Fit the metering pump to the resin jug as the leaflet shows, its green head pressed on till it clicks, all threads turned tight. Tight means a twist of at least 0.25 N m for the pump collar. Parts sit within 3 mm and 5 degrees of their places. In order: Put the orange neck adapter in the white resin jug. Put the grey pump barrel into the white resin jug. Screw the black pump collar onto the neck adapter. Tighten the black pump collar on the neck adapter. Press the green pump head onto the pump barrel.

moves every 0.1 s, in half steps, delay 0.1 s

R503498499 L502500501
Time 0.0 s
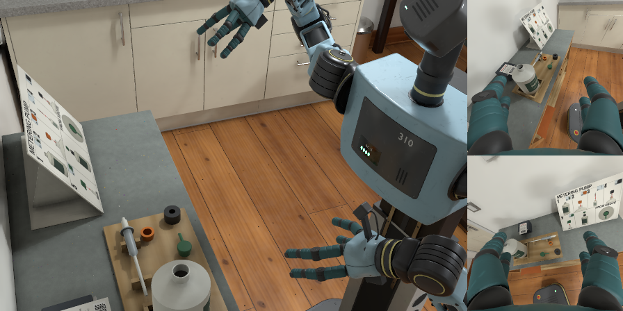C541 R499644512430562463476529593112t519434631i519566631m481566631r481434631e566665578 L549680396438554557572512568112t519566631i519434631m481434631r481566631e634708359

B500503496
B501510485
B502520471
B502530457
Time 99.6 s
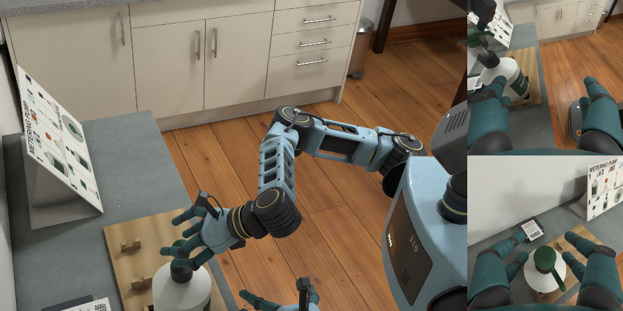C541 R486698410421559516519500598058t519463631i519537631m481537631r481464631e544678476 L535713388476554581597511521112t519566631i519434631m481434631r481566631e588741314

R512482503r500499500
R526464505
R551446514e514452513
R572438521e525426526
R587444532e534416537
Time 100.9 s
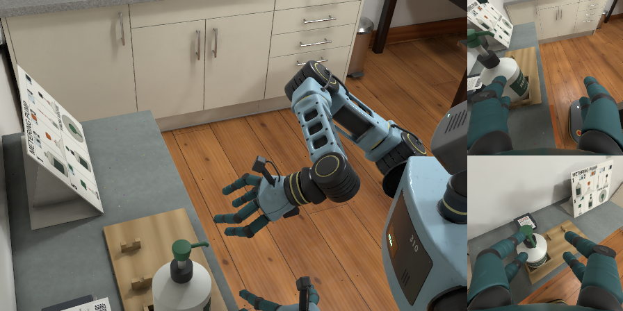C541 R511684420420558516519500598058t519463631i519537631m481537631r481463631e555656488 L535713389476554581597511521112t519566631i519434631m481434631r481566631e588741314

hold
hold
hold
hold
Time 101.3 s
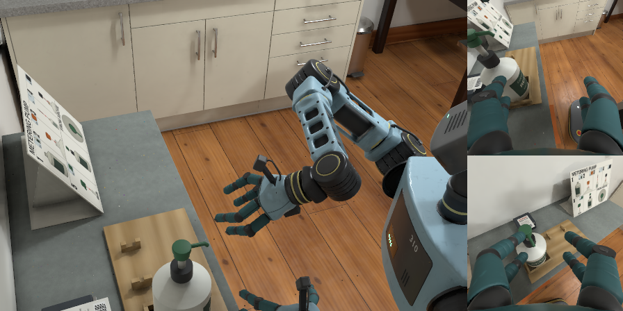C541 R511684420421559516519500598058t519463631i519537631m481537631r481463631e555656487 L535713389476554581597511521112t519566631i519434631m481434631r481566631e588741314

hold
hold
hold
hold
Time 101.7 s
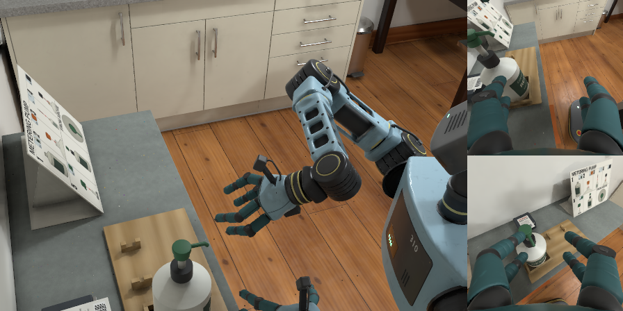C541 R511684420421559516519500598058t519463631i519537631m481537631r481463631e555656487 L535713389476554581597511521112t519566631i519434631m481434631r481566631e588741314

hold
hold
hold
hold
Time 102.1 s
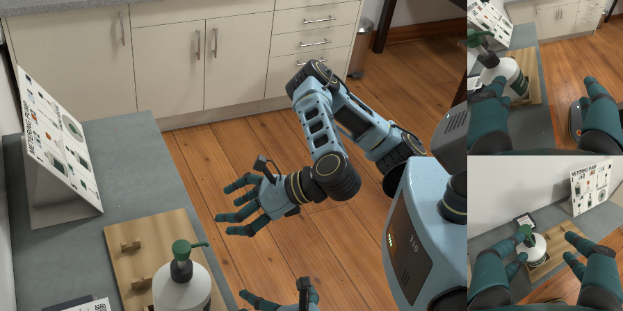C541 R511684420421559516519500598058t519463631i519537631m481537631r481463631e555656487 L535713389476554581597511521112t519566631i519434631m481434631r481566631e588741314

done
